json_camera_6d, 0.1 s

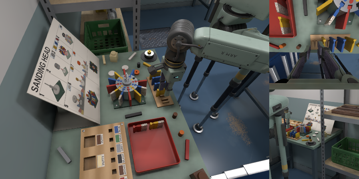R 129 0 609, 0 61 79, -20 -77 60, 22. Base. Camera 1392, 0 -61 -79
{"arm": {"position": [0.129, 0.000, 0.609], "rotation": [-0.980, 0.158, -0.125, -0.201, -0.774, 0.601], "gripper": 0.022}, "base": [0.000, 0.000, 0.000]}

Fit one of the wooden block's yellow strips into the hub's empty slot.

{"arm": {"position": [0.139, -0.026, 0.637], "rotation": [-0.978, 0.165, -0.123, -0.206, -0.776, 0.596], "gripper": 0.022}, "base": [0.000, 0.000, 0.000]}
